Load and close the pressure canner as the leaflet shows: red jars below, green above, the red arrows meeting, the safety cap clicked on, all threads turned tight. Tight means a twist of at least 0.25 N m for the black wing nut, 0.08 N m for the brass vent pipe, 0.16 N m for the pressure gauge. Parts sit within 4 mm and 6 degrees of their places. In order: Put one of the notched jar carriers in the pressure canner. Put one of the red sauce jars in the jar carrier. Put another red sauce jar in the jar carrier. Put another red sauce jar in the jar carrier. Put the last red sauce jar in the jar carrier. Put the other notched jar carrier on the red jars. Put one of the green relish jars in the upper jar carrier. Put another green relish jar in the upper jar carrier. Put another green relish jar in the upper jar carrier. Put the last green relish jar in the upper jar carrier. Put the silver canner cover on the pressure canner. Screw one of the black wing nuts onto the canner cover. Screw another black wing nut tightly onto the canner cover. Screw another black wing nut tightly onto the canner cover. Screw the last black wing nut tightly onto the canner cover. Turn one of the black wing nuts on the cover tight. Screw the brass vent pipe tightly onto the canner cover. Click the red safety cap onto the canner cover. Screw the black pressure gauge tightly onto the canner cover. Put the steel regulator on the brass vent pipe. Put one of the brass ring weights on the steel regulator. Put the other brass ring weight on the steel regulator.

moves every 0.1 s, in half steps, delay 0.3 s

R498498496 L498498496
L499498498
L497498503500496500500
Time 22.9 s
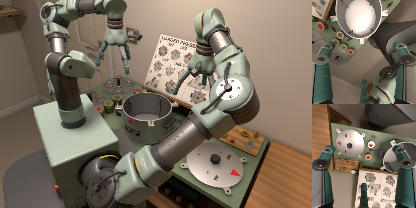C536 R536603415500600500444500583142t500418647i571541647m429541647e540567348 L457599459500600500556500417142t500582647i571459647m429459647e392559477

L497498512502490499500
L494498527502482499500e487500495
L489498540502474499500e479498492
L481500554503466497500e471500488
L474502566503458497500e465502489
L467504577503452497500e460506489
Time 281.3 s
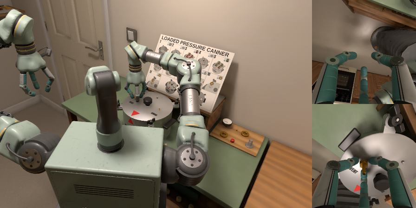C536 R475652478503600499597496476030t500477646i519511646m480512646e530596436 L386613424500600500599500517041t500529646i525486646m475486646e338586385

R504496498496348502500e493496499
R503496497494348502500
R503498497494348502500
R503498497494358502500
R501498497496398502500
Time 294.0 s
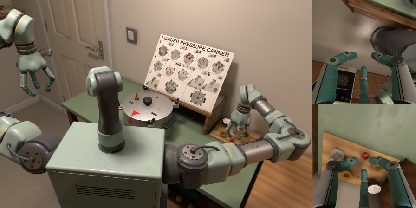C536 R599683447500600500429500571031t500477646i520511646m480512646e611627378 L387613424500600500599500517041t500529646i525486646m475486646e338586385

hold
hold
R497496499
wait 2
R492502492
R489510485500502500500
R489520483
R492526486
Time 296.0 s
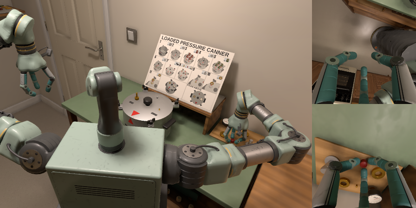C536 R597688445500600500430500571023t500481646i517510646m483510646e612629376 L387613424500600500599500517041t500529646i525486646m475486646e338586385

Rt500504500i496498500m504497500
Rt500504498i495497497m505497497
R499496498t500508495i489493493m511493493
R499494498t500512493i484491490m516491490
R499486498i486491491
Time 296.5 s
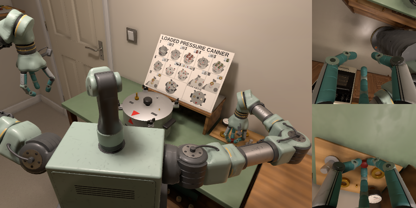C536 R597688445500600500430500571016t500485647i514508647m486508647e612629376 L387613424500600500599500517041t500529646i525486646m475486646e338586385

R497462497500494500500i486492492
R490434498500488500500
R477404497500480500500
R460386497500476500500
R441382495500474500500
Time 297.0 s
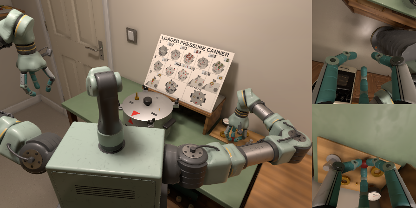C536 R597685445500600500429500570013t500486646i512507645m487508646e612628376 L387613424500600500599500517041t500529646i525486646m475486646e338586385

R426386494500472500500
R415392495500472500500e481444538
R409396500500472500500e475446550
R401406507500472500500e469446559
R393416515500472500500e460448569
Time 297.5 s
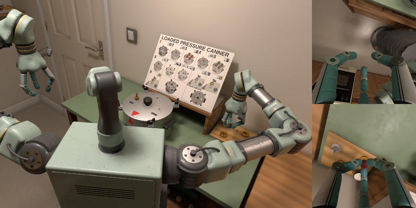C536 R586662444500600500417500556013t500486646i512507645m487507646e610621379 L387613424500600500599500517041t500529646i525486646m475486646e338586385

R385434527500472500500e451454579
R381450537500472500500
R380468549498472501500
R379482558500472500500
R381492562501472502500
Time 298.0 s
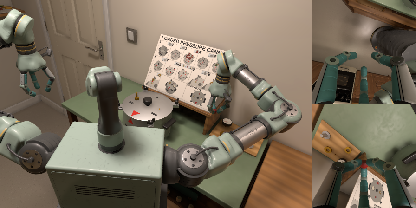C536 R565645448500600500408500538013t500486646i512507645m487507646e604609391 L387613424500600500599500517041t500529646i525486646m475486646e338586385

R381498562501472502500i487491492m515492491
R381500563501472502500
R381500563500472500500
R381502563500474500500
R381502563502474499500
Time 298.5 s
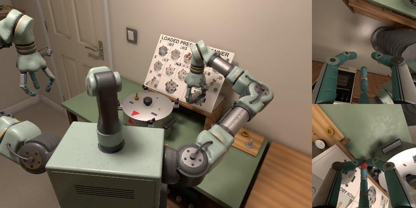C536 R539642461500600500402500518013t500486646i513507645m487507646e588605411 L387613424500600500599500517041t500529646i525486646m475486646e338586385

R381502563503472501500
R385502562503472501500
R401506553501476502500
R422512542501482502500
R456512523
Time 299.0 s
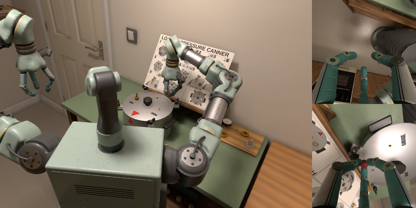C536 R514643475500600500400500498013t500486646i513507645m487508646e566602427 L386613424500600500599500517041t500529646i525486646m475486646e338586385

R481506510
hold
hold
hold
hold
